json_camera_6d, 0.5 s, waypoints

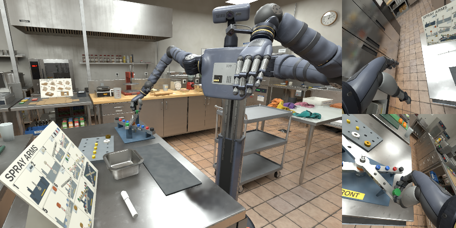R -272 -28 1480, 0 97 26, -97 6 -22, 16, tips 14 29 124, 24 60 126, 6 60 125, -10 43 56, -22 42 51. L 205 -71 517, 0 97 26, 60 -21 77, 96, tips 15 12 123, 21 -106 124, 4 -106 125, -13 -107 122, -28 -104 102. Base. Camera 1392, 1 -97 -26
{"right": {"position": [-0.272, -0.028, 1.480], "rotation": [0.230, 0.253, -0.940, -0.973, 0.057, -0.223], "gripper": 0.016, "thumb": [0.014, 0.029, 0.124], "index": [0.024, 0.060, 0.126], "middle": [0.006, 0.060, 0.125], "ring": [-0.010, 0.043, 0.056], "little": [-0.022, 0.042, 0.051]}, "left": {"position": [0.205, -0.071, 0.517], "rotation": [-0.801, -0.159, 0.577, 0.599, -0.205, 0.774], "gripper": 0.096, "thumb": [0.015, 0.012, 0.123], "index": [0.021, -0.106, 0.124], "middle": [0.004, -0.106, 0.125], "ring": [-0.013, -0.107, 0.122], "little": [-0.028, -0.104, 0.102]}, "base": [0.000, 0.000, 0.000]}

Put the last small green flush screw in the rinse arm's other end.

{"right": {"position": [-0.272, -0.024, 1.481], "rotation": [0.238, 0.247, -0.939, -0.971, 0.062, -0.230], "gripper": 0.002, "thumb": [0.017, 0.047, 0.119], "index": [0.022, 0.048, 0.122], "middle": [0.006, 0.054, 0.122], "ring": [-0.010, 0.042, 0.056], "little": [-0.021, 0.041, 0.051]}, "left": {"position": [0.205, -0.071, 0.517], "rotation": [-0.801, -0.159, 0.578, 0.599, -0.205, 0.774], "gripper": 0.096, "thumb": [0.015, 0.012, 0.123], "index": [0.021, -0.106, 0.124], "middle": [0.004, -0.106, 0.125], "ring": [-0.013, -0.107, 0.122], "little": [-0.028, -0.104, 0.102]}, "base": [0.000, 0.000, 0.000]}
